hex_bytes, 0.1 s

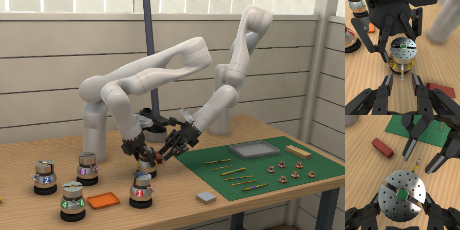R -60 682 1497, 33 87 37, 74 1 -67, 70. L 18 661 1528, -70 70 -15, -31 -11 94, 40. Camera 747, 2 32 95, 100 -6 0

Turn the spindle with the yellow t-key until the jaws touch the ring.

8008008008008008003F87FA7FC8087A08147A1881
